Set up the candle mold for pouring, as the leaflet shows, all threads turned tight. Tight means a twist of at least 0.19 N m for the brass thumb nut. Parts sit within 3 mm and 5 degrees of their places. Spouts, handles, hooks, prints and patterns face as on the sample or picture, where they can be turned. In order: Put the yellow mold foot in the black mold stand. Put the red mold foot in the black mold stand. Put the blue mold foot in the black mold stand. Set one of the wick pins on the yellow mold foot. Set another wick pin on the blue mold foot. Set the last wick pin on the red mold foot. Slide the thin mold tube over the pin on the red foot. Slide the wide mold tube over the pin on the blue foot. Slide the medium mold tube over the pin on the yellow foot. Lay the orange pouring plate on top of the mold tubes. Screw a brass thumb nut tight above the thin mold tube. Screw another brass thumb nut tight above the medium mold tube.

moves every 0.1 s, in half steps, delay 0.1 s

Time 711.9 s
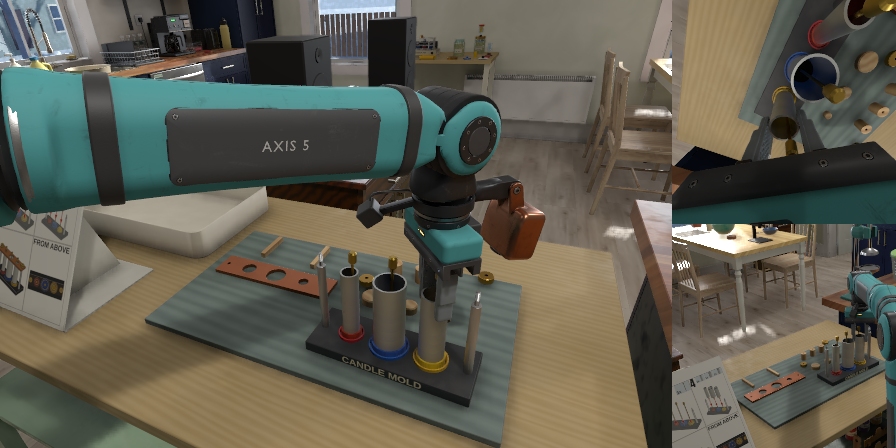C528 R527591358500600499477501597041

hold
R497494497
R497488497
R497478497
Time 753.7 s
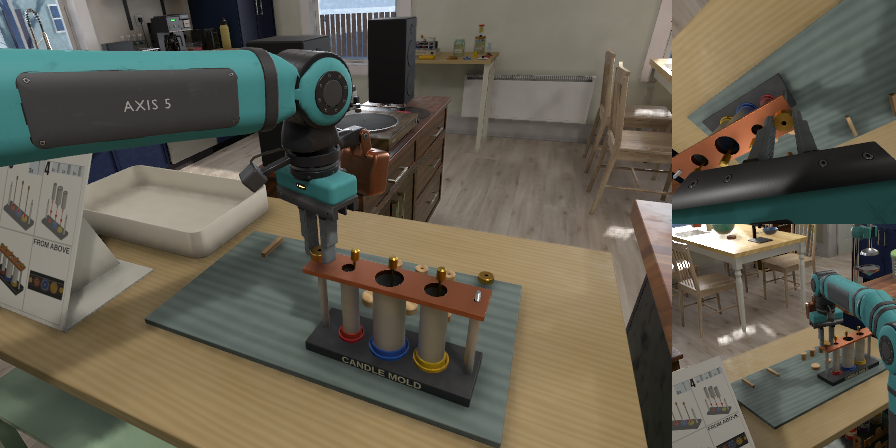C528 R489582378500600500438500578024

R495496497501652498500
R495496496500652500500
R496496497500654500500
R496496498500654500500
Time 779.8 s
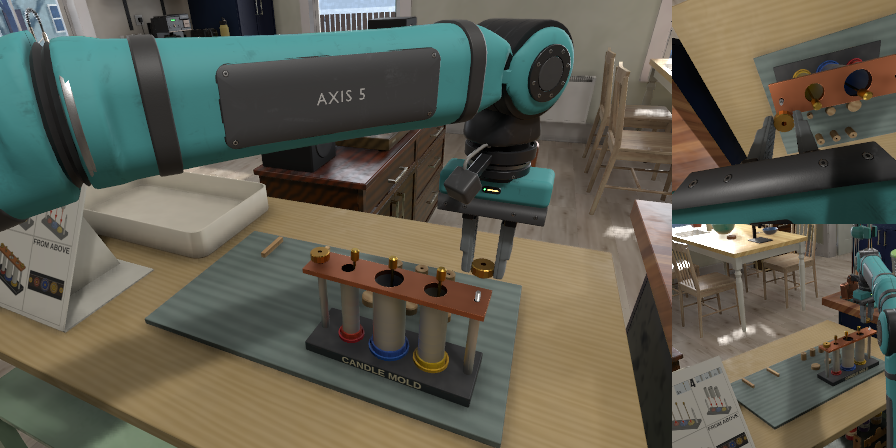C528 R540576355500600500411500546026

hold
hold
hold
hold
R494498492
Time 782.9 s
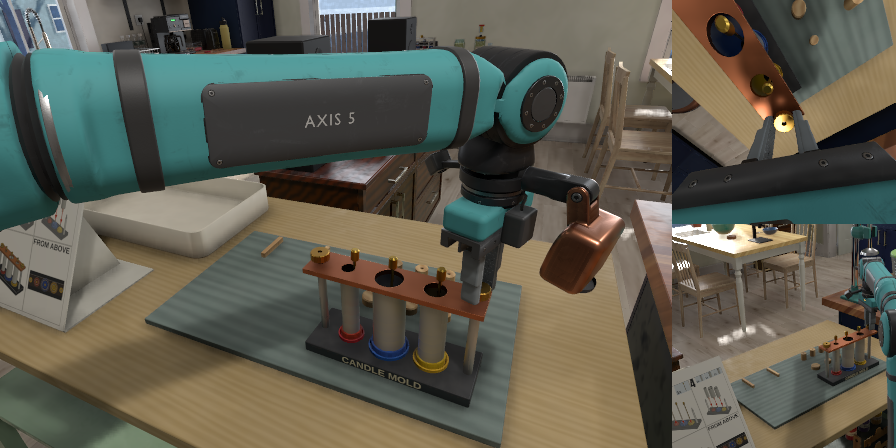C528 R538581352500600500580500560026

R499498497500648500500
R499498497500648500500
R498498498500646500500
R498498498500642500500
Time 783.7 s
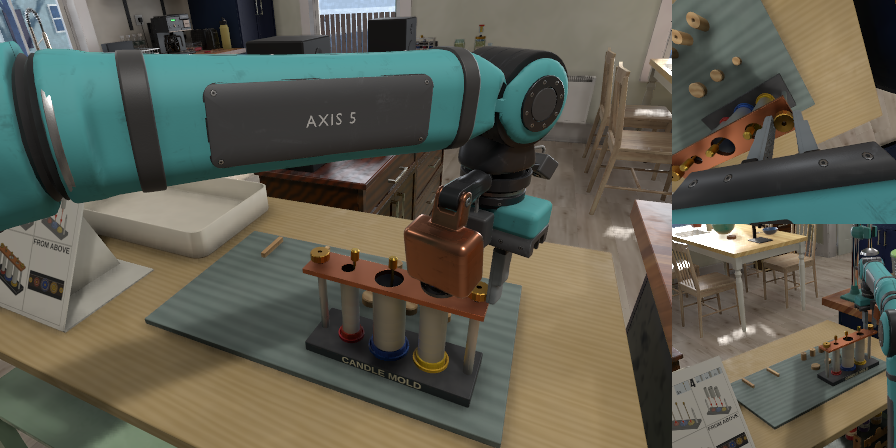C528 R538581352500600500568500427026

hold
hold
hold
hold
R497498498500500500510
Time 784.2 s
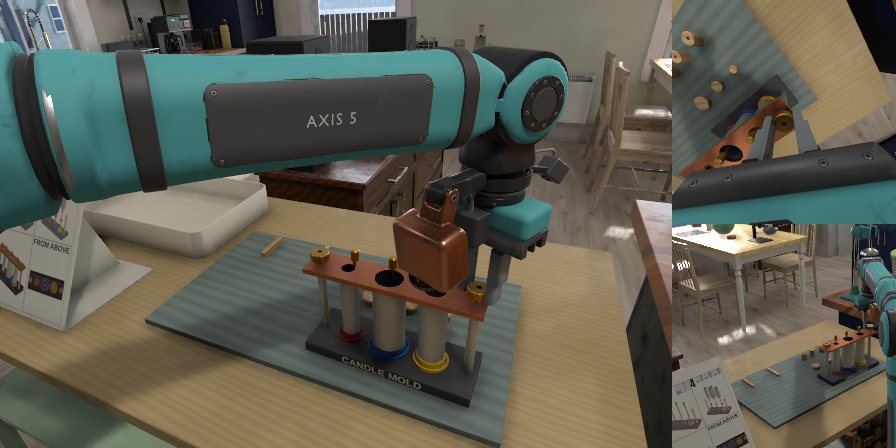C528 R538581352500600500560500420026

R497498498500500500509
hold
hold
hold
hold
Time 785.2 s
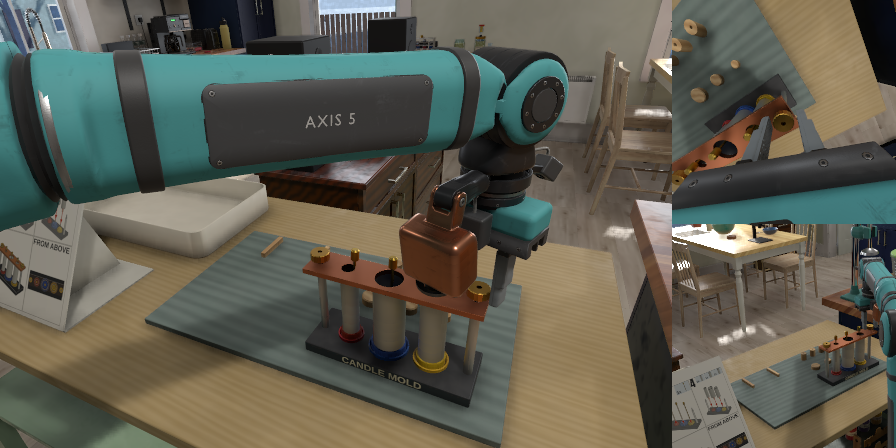C528 R538581352500600500572500430035

R497498500500354500500
R496498497499350498500
R498496499500348498500
R496496498500346498500
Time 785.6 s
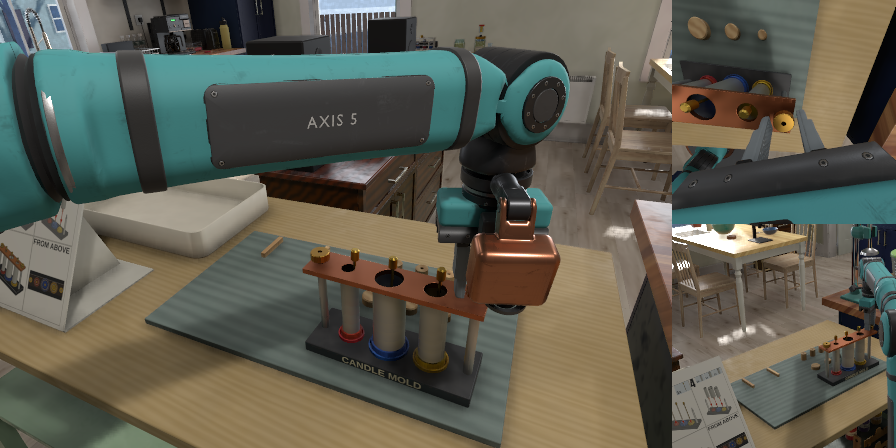C528 R538581352500600500600500496035

R496496499500346500500
R496496499500346500500
R498498499500348500500
R499498499500348500500
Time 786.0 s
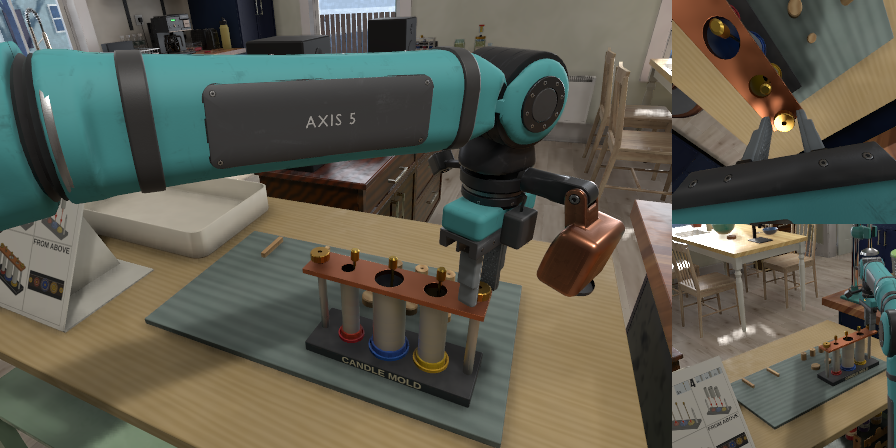C528 R538581352500600500570500571035

R499498498499348498500
R497496499499346498500
R496496499500346500500
R496496498500346500500
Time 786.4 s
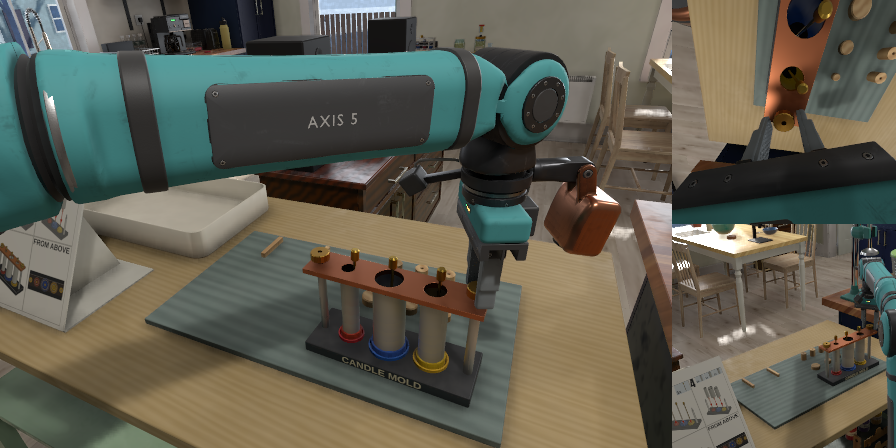C528 R538581352500600500495500600035

R498496499500348500500
R498498499500348500500
R498496499500348500500
R499498498500348500500
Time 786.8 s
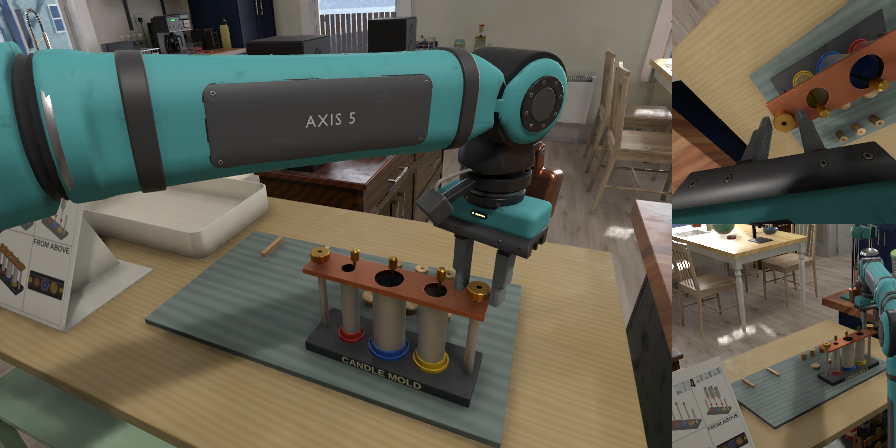C528 R538581352500600499423501564035

R497496499500346500500
R498496499500346500500
R498496498500346500500
R498498498500348500500
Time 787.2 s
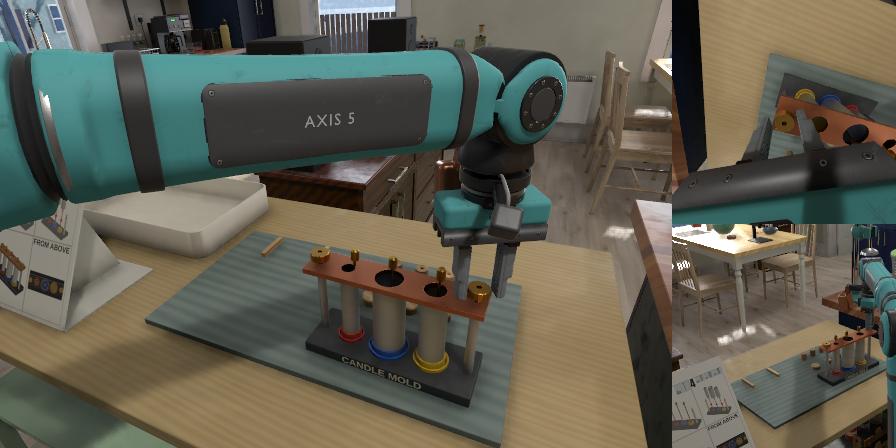C528 R538581352501600500401501487035

R498498499499348502500
R498498499499348502500
R497496500499348501500
R497496500500358500500
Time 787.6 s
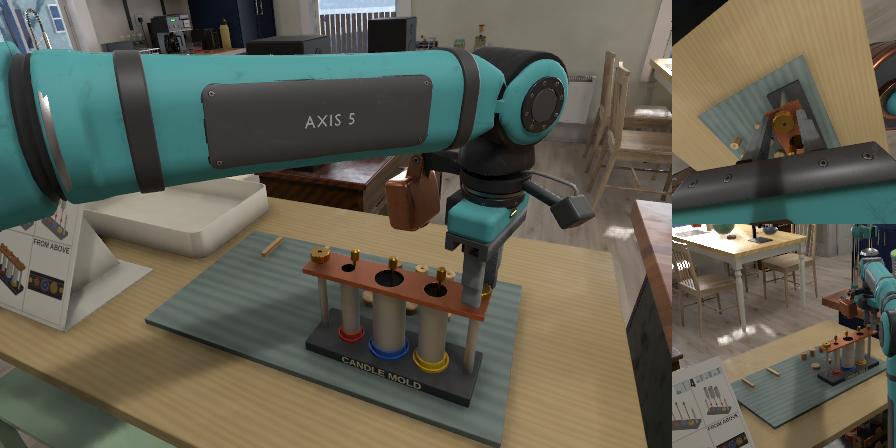C528 R538581352500600500442500418035

R497496499500378500500
R498496498500410500500
R498498498500448500500
R496498498500476500500
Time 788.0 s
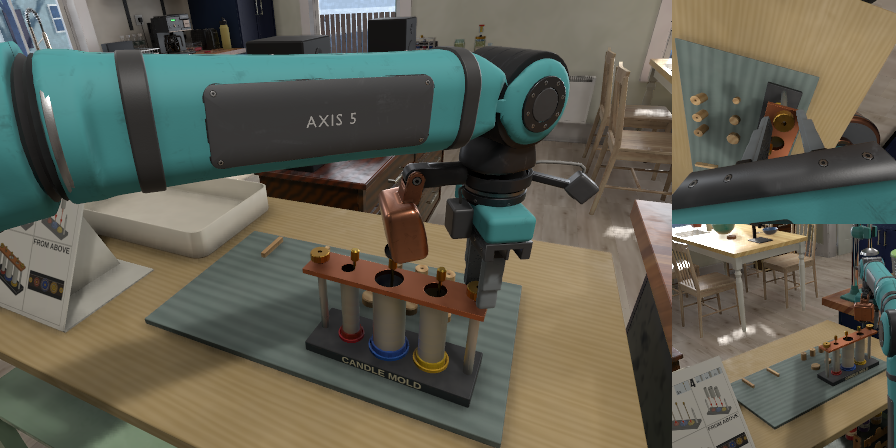C528 R538581352500600500509500400035

hold
R496496499500498500480
hold
hold
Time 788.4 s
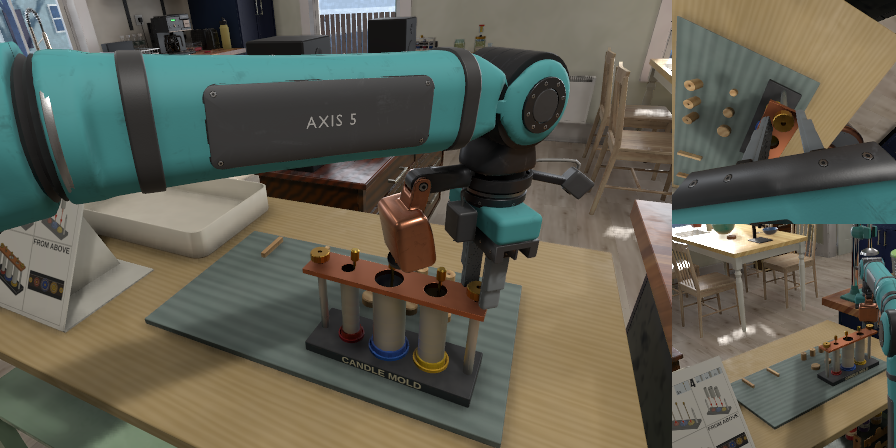C528 R538581352500600500519500402026

hold
R498496498500514498500
R498496498500538498500
R498496498500572500500
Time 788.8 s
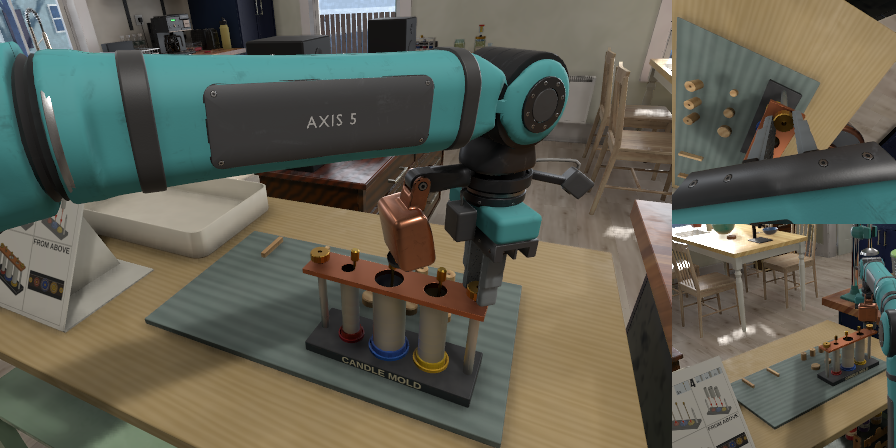C528 R538581352500600500516500401025

R498496498500608500500
R498496498500632500500
R498496498500646500500
R498496499500652500500
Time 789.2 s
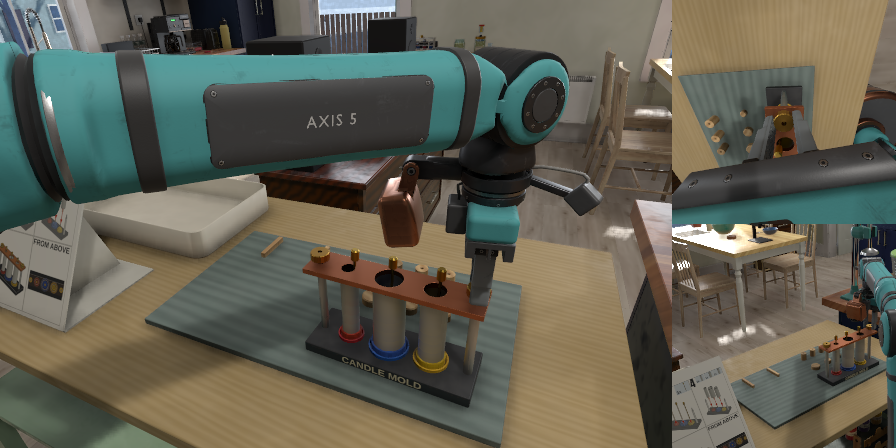C528 R538581352500600500462500407025

R497496499500654500500
R499496498500654500500
R498496499500652500500
R498496499500652500500
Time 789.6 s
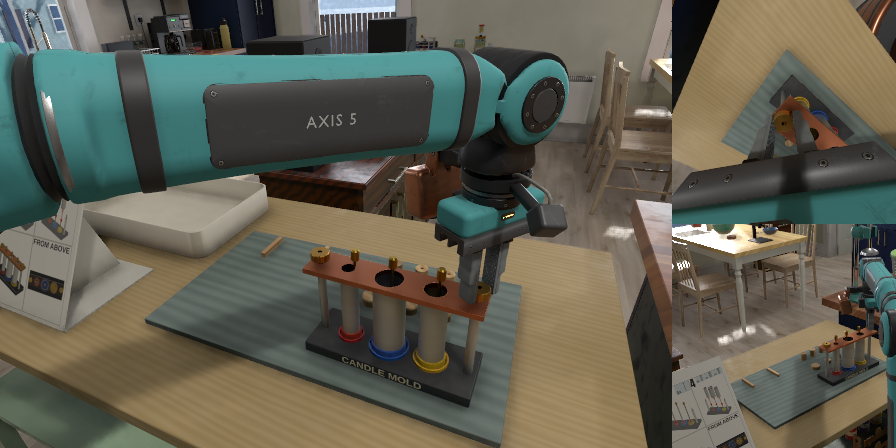C528 R538581352500600500406500465025

R499496498500654500500
R498496498500654500500
R498496498500654500500
R497496499500652500500
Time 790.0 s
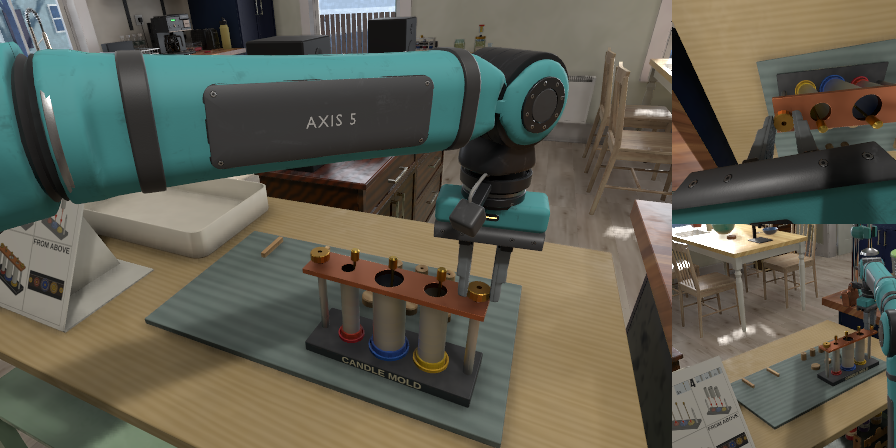C528 R538581352500600500411500546025

R499496498500652500500
R499496499500652500500
R498496499500654500500
R498496499500654500500
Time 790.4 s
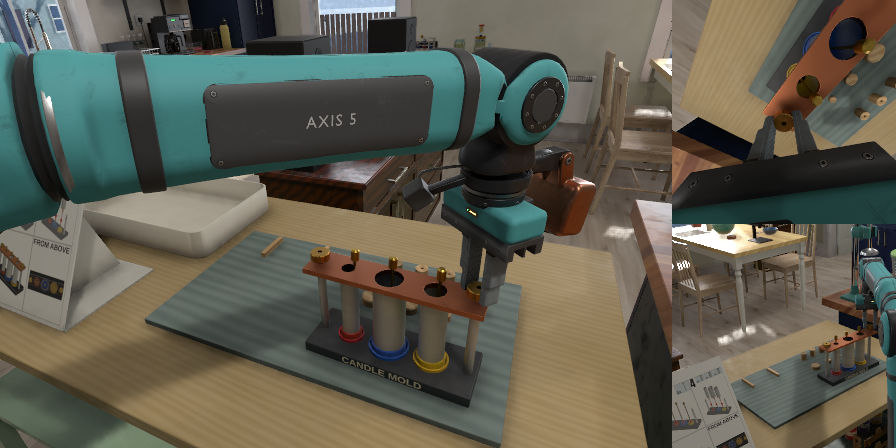C528 R538581352500600500473500596025

R498496498500654500500
R498496498500652500500
R498496499500652500500
R497496499500652500500
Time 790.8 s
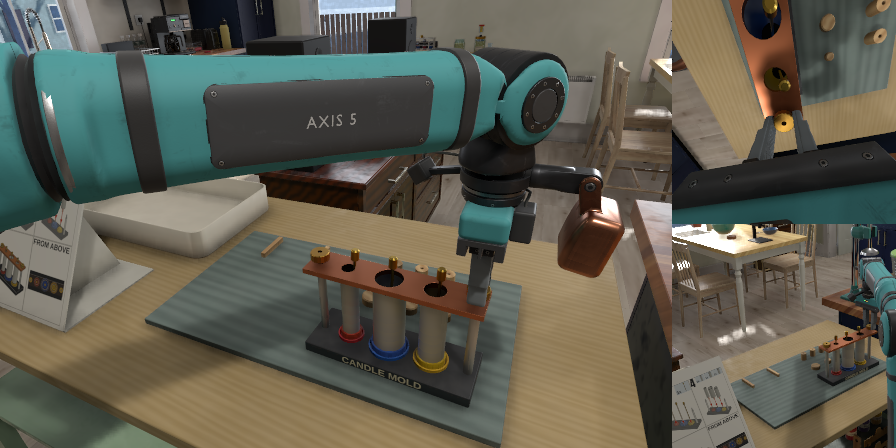C528 R538581352500600500553500585025

R499496498502654499500
R498496499501654498500
R498496499500654500500
R499496498500654500500
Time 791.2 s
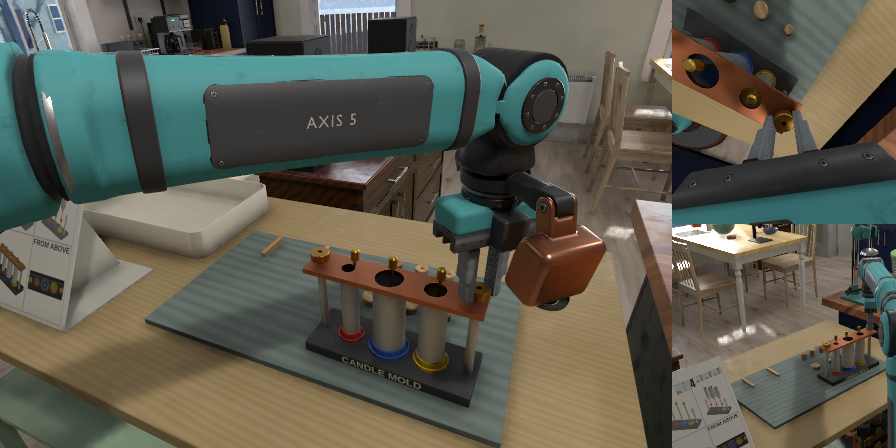C528 R538581352500600500598500519025

R498496498500652500500
R498496498500642500500
R497496499500622500500
R499496498500590500500
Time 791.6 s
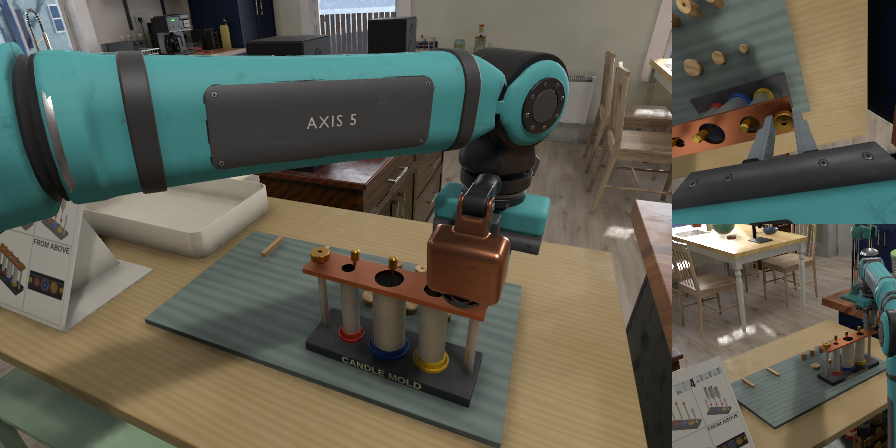C528 R538582352500600500582500442025

hold
R499494499500524500500
hold
hold
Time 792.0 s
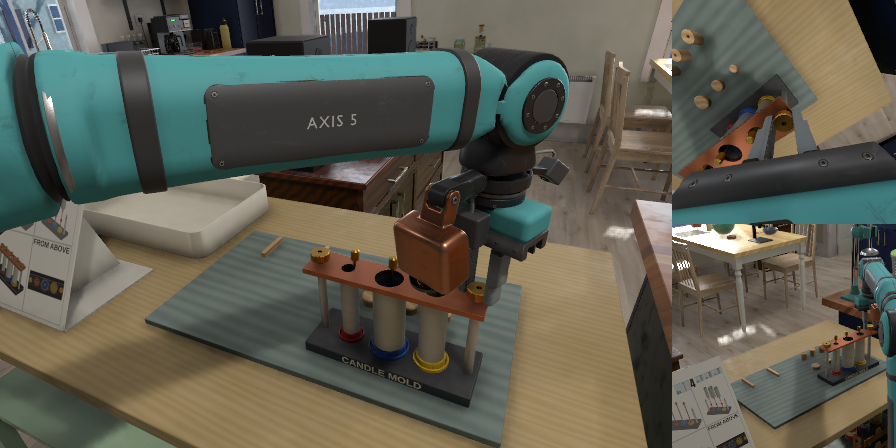C528 R538582352500600500560500420025

hold
R498494499501500498510
hold
R497496498
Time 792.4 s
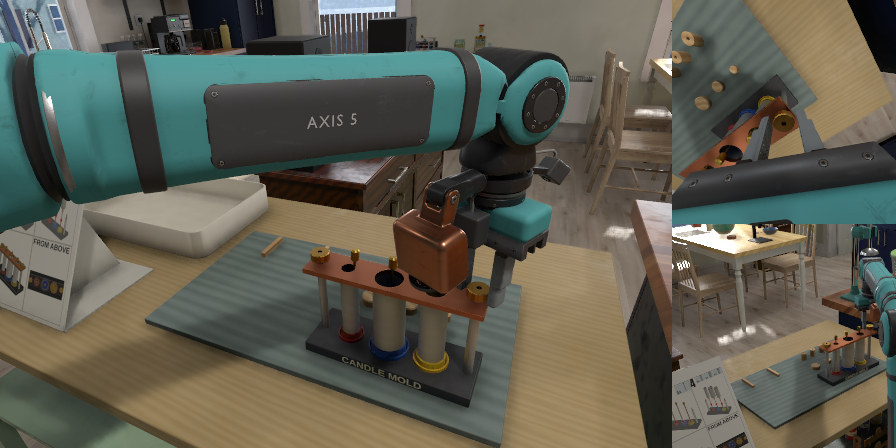C528 R538581352500600500560500420035

hold
hold
hold
R498498499498496499500
R498498499498474499500
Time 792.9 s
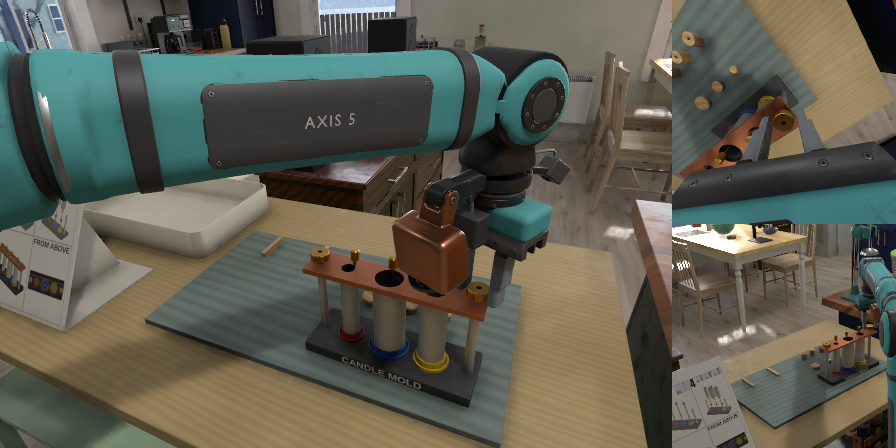C528 R538581352500600501560500420035

R498498499500446500500
R497498500500408500500
R497498500500380500500
R497498500499360498500
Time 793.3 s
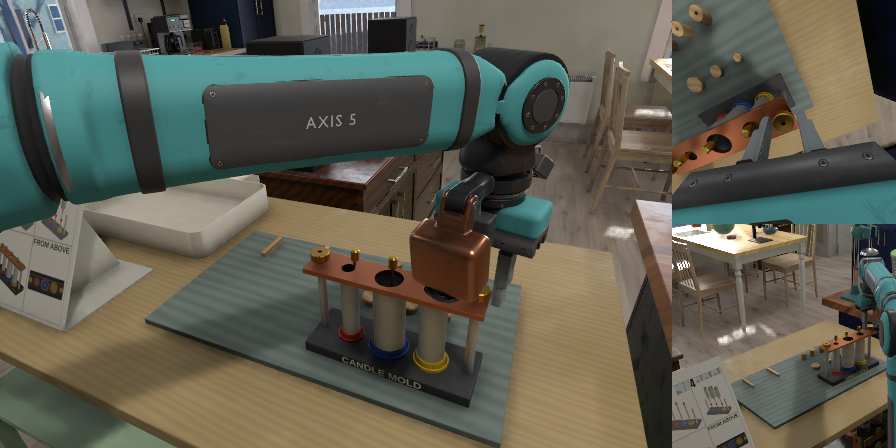C528 R538581352500600500581500441035

R497498499499350498500
R497496499500348500500
R498496498500346500500
R498496498500348500500
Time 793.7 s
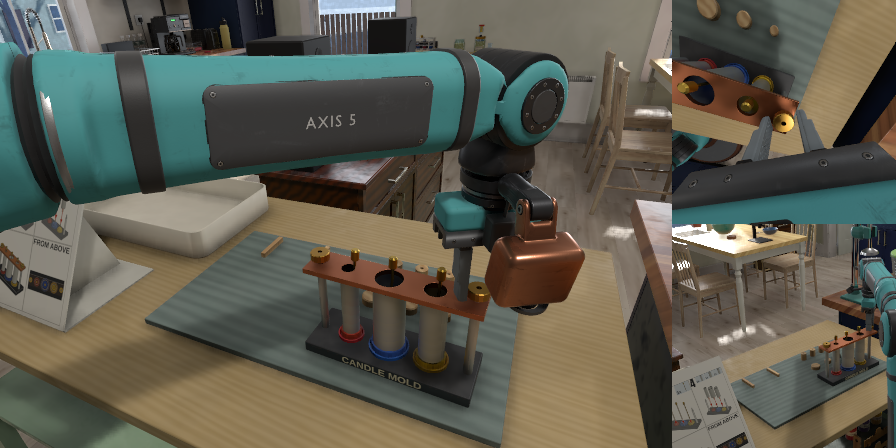C528 R538581352500600500599500517035

R497498497499348498500
R496496498499348497500
R496496499498346499500
R497496500500346500500
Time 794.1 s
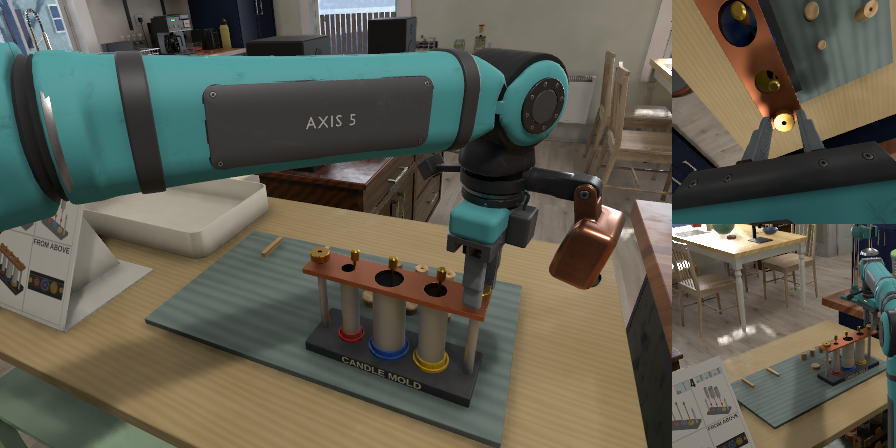C528 R538581352500600500555500584035

R497498499500346500500
R498498499500348500500
R498496498500348500500
R498496500500348500500
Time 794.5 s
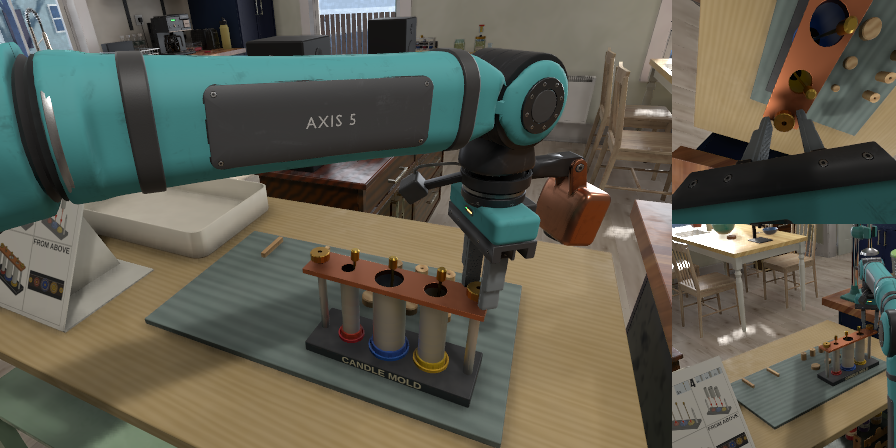C528 R538582352500600500475500597035

R498496499500346500500
R497498498500346500500
R497498497500346500500
R496498498500348500500
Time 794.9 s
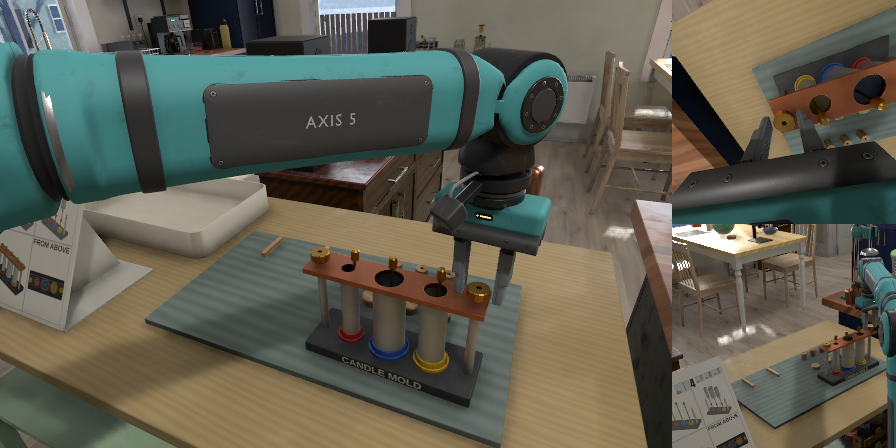C528 R538581352500600500412500547035

R497496499500348500500
R498496500500348500500
R498496500500348500500
R498498500500346500500
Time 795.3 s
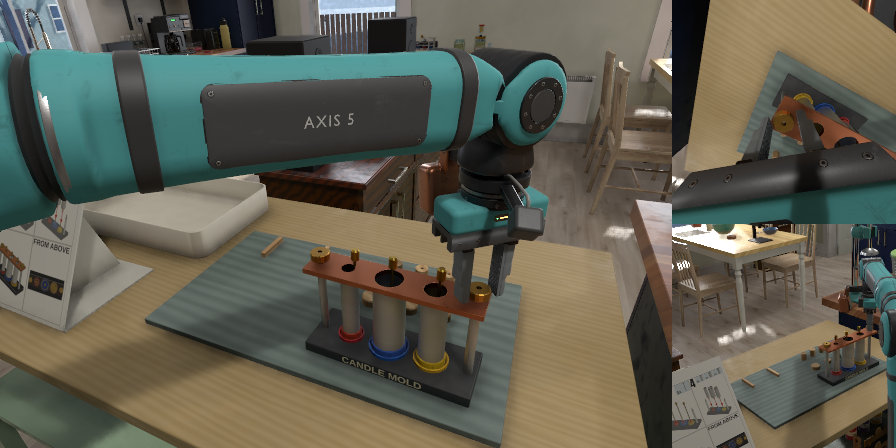C528 R538581352501600500406501467035

R498498499500346500500
R498498499500346500500
R499496498498350501500
R497496499498368501500
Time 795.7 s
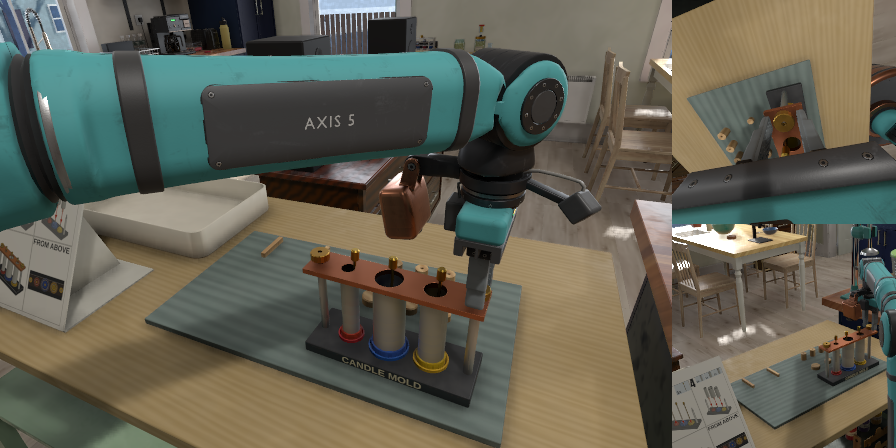C528 R538582352500600501461501408035

R497496499498392501500
R496496498500430500500
hold
hold
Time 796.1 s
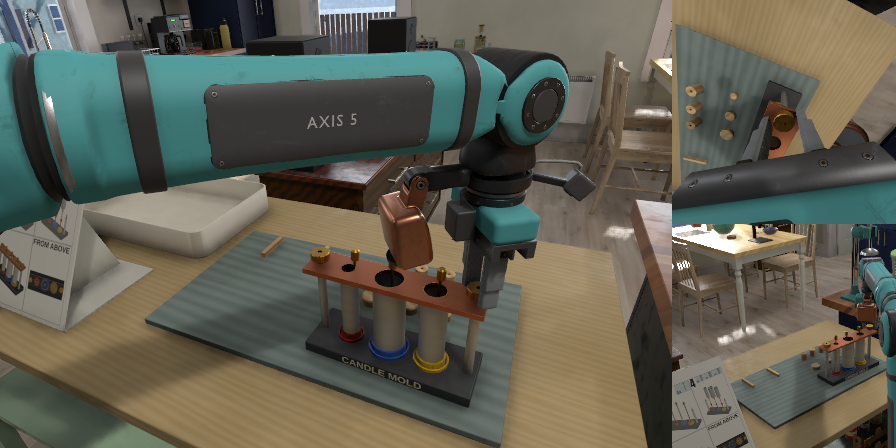C528 R538581352500600500516500401035

R498498498500498498481
hold
R498498498
R498498498500500500500
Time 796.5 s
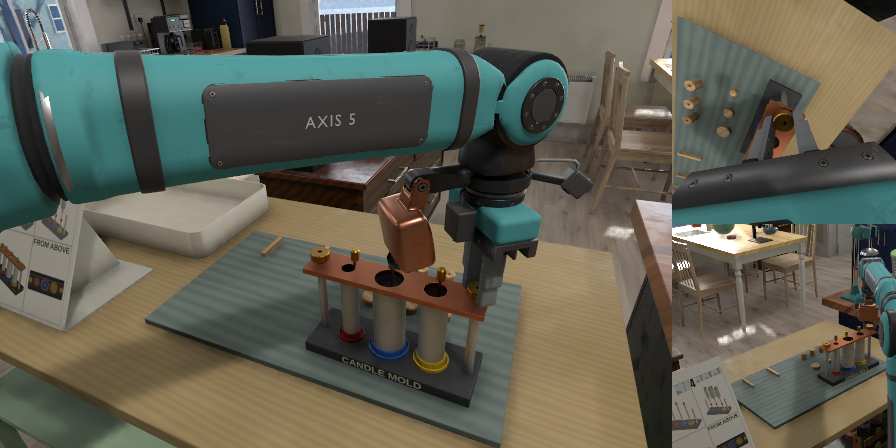C528 R538581352500600500519500402026

R498498498500504500500
R498498498500526500500
R498498498500554500500
R498498498500592500500
R498498498500620500500
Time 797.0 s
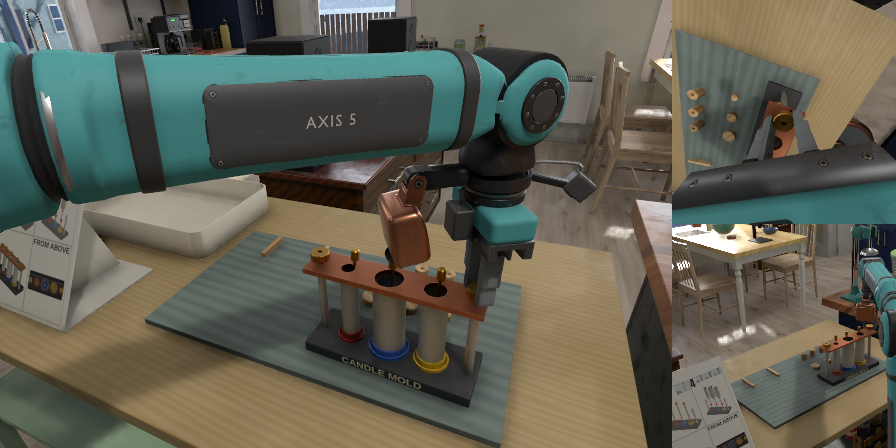C528 R538581352500600500504500400026

R498498498500642500500
R498498498500650500500
R497498499500654500500
R499498498500654500500
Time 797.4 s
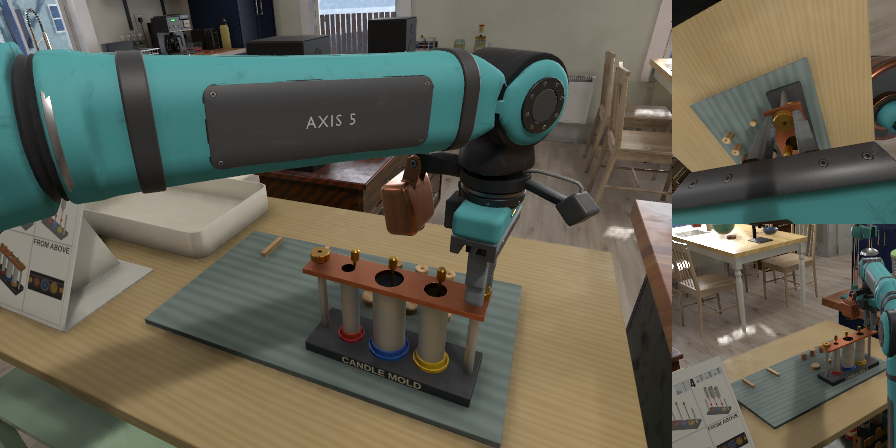C528 R538581352500600500436500423026

R499498499500654500500
R499498497500654500500
R499498497500654500500
R498498498500654500500
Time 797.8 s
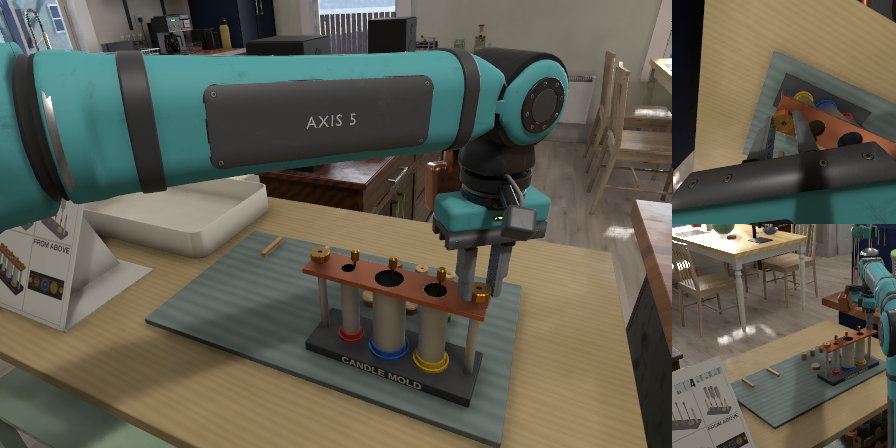C528 R538581352500600500400500495026

R498498498500654500500
R498498499500654500500
R496496497500654500500
R497496497502654499500
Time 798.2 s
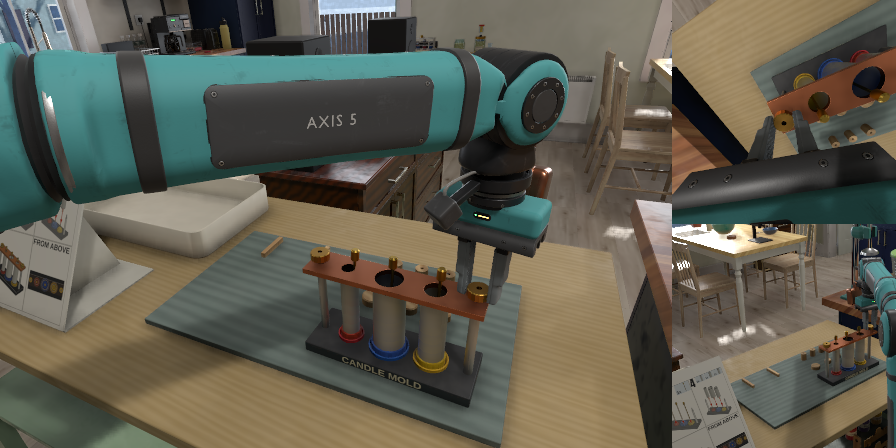C528 R538581352500600500429500570026

R497496497501652498500
R496496498500652500500
R499496498500652500500
R498496498500654500500
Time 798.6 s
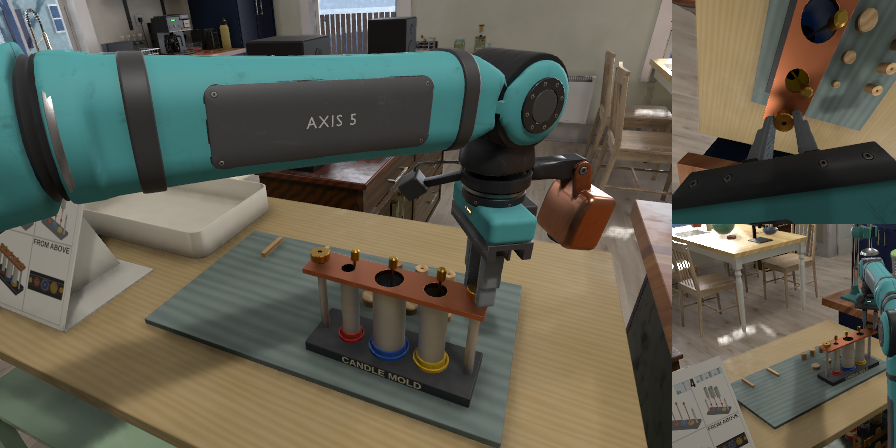C528 R538582352500600500503500600026

R498496498500654500500
R497496499500654500500
R499496498502654499500
R499496499501652499500
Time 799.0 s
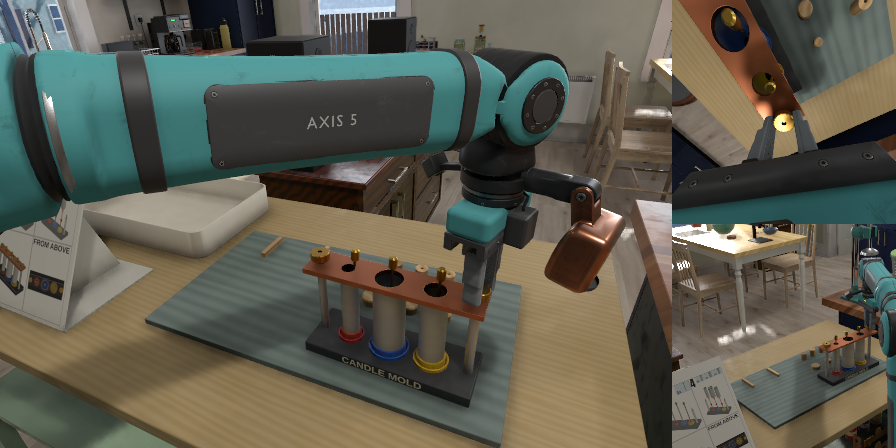C528 R538582352500600500576500565026

R498496499501652498500
R498496499501652498500
R498496498500654498500
R498496498500650500500
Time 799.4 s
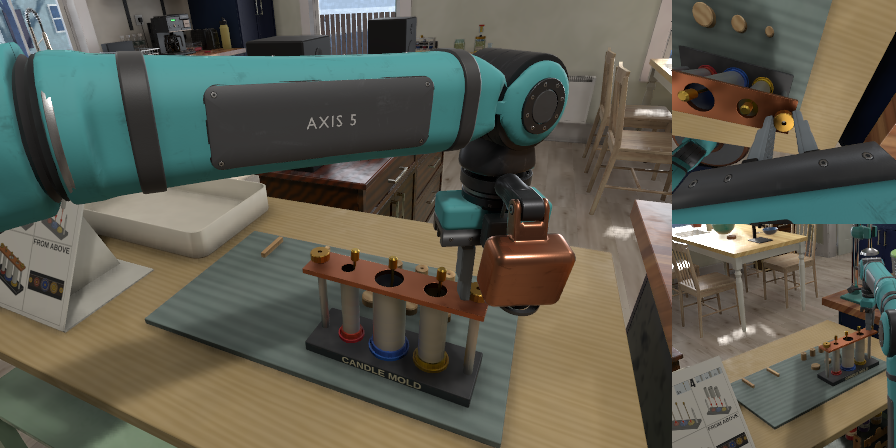C528 R538582352500600500599500488026

R498496498500632500500
R499496498500608500500
R499496498500570500500
R499496499500538500500
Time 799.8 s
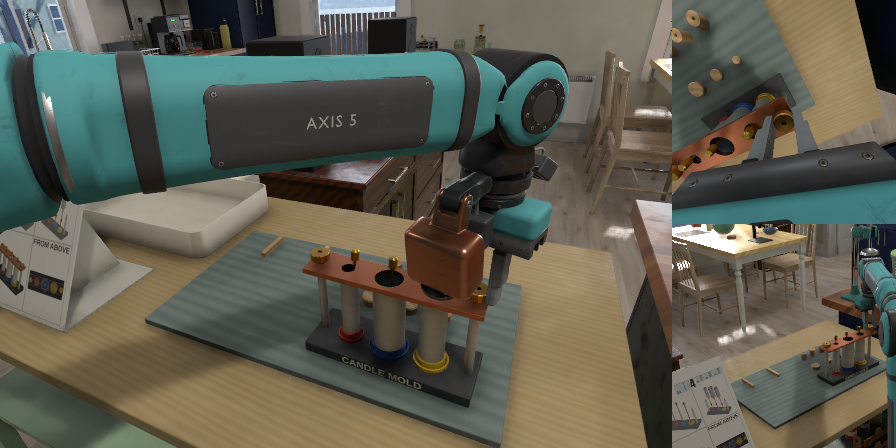C528 R538582352500600500568500427026

hold
hold
hold
hold
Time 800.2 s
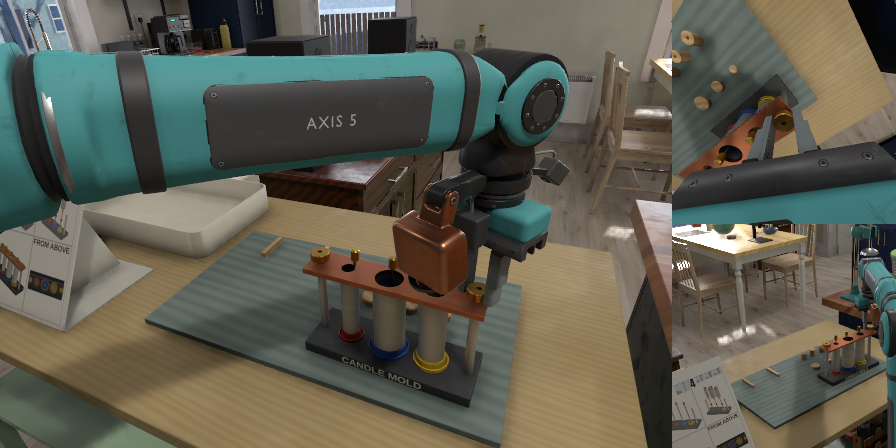C528 R538582352500600500560500420026

R498496499500500500510
R498496499500500500509
hold
hold
hold
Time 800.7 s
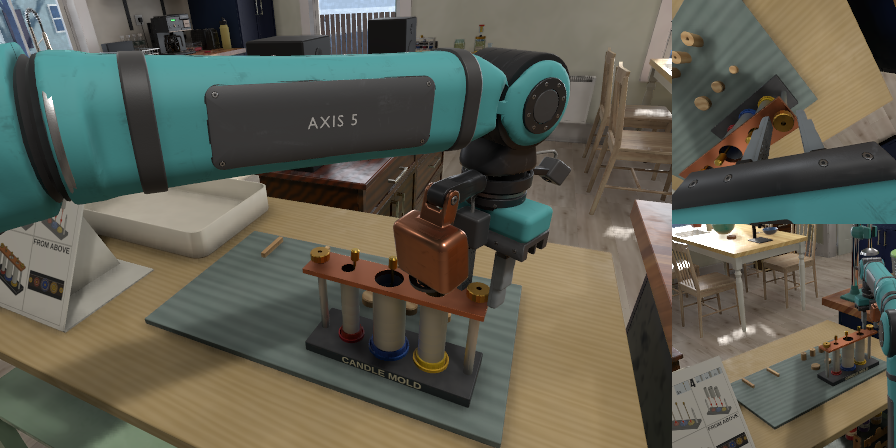C528 R538582352500600500560500420035

R497498498
R497498498501486498500
R497498498501462498500
R497498498498426499500
R498498499498392499500
R497498500499368499500
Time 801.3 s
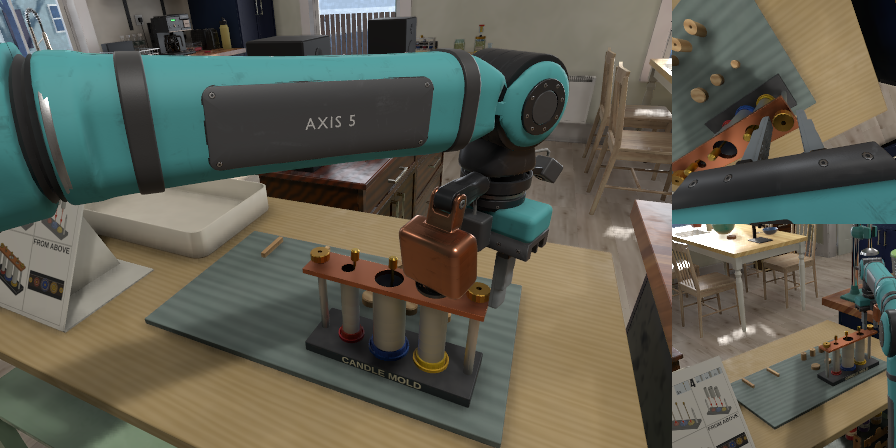C528 R538582352500600500571500430035

R497496500500354500500
R497496499500350500500
R498496499500348500500
R498498500500348500500
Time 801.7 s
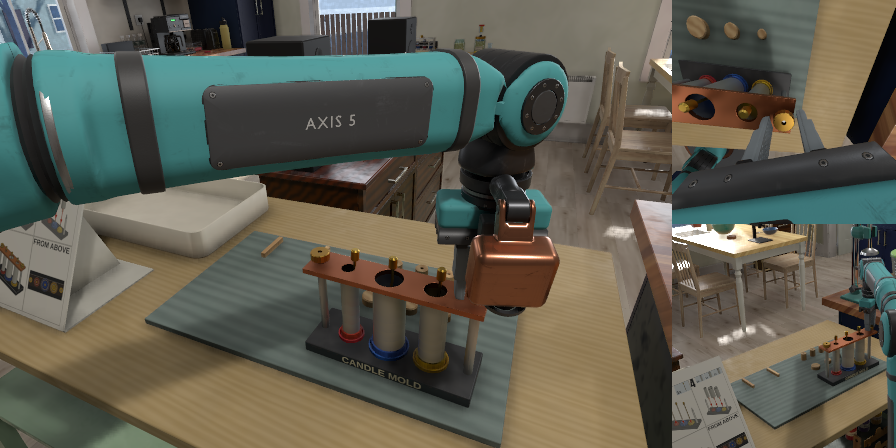C528 R538582352500600500600500496035

R496498499500346498500
R496496499501346498500
R497496498501346498500
R499496499499348499500
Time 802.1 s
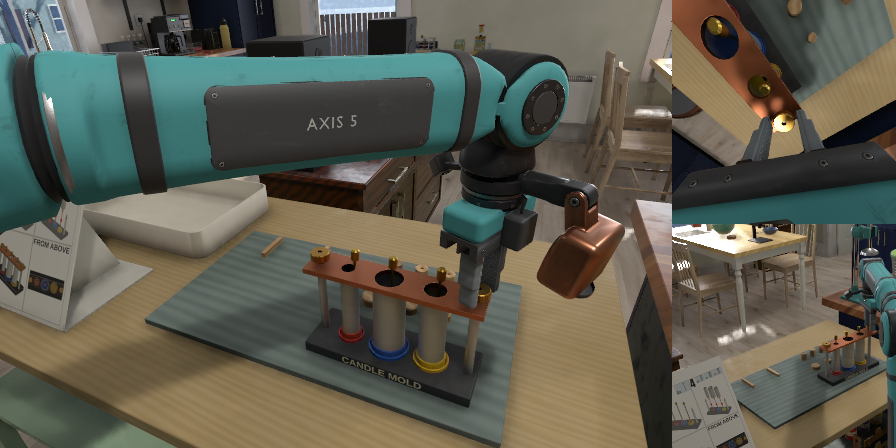C528 R538582352500600500570500571035

R499498498499348498500
R497498499499348498500
R498496498500346500500
R496496498500346500500
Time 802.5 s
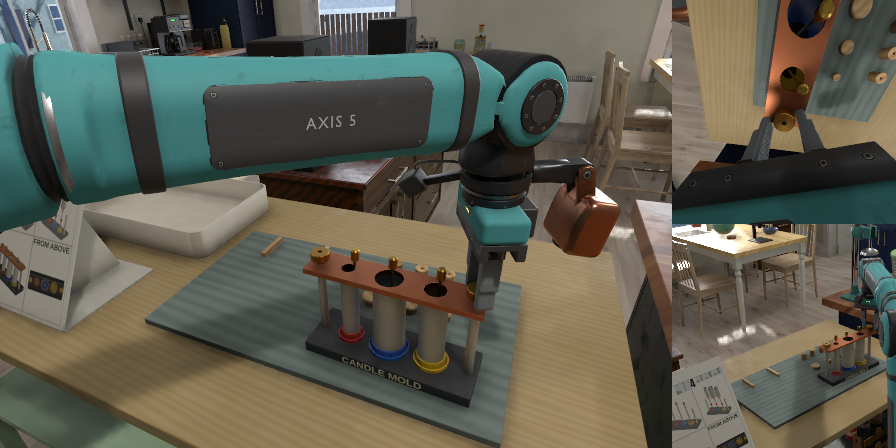C528 R538582352500600500496500600035

R498496499500346500500
R498498499500348500500
R498496499500348500500
R497498500500348500500
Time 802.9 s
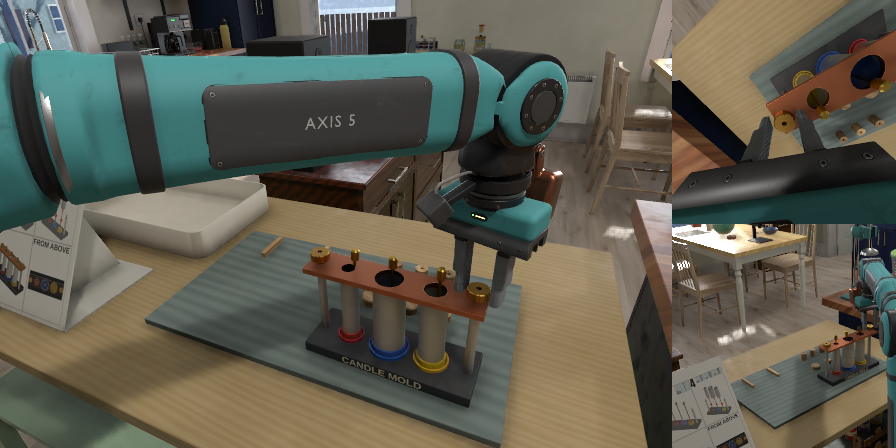C528 R538582352500600500423500564035

R497496499500348500500
R498498499500346500500
R498496498500346500500
R498498498500346500500
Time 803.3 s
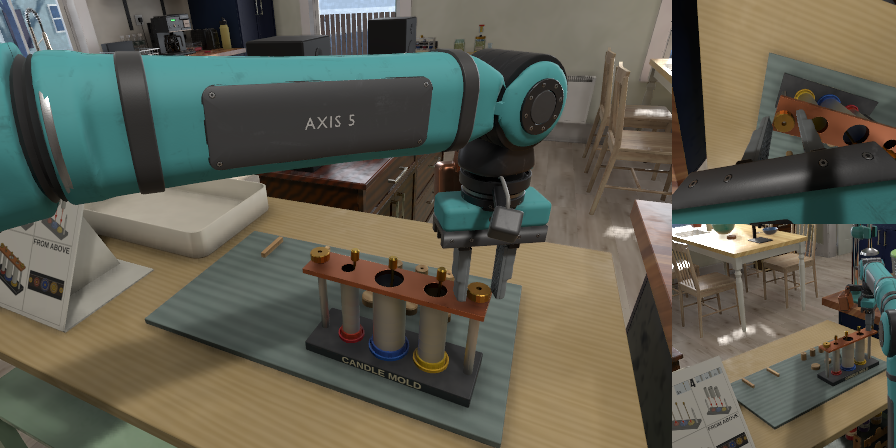C528 R538582352500600500401500487035

R498496499500348500500
R498496499498348499500
R497496500499348499500
R497498500497358500500
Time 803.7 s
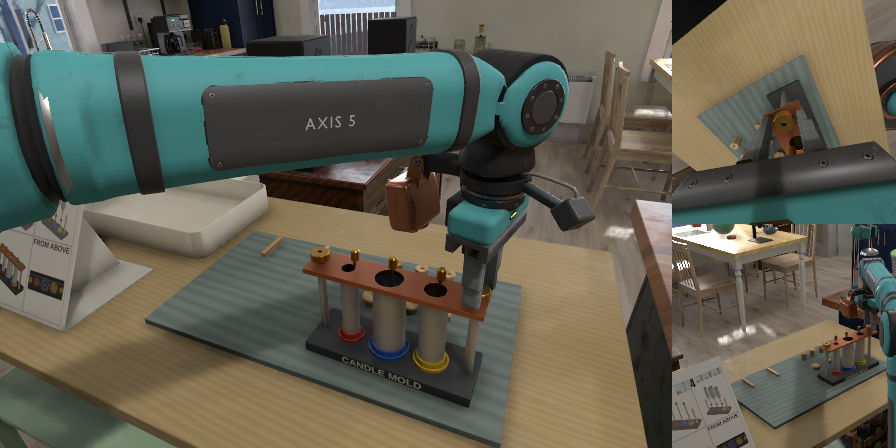C528 R538582352500600500442501418035

R497498499498378501500
R498498498498410500500
R498496498500448500500
R496496498500476500500
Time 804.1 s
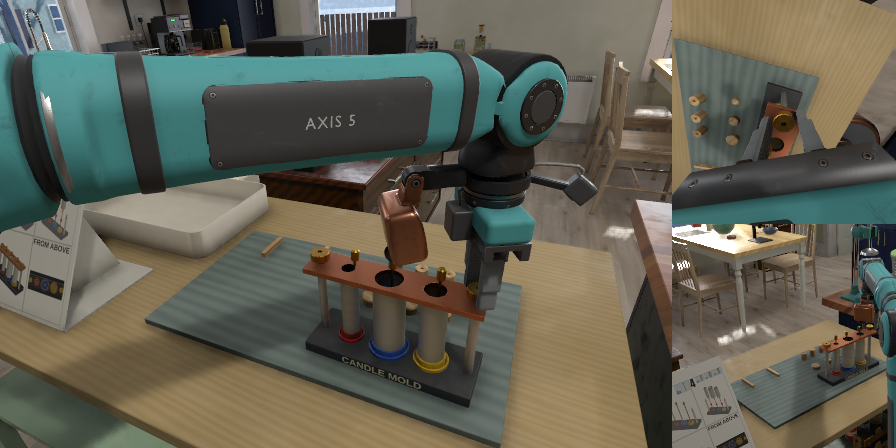C528 R538582352500600500509500400035

hold
R496498499500498500481
hold
hold
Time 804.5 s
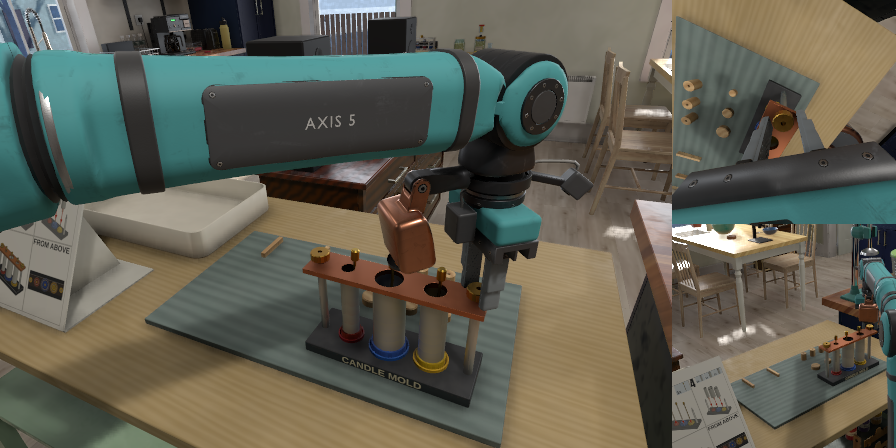C528 R538582352500600500519500402033

hold
R498496498500514500500
R498496498500538500500
R498496498500574500500
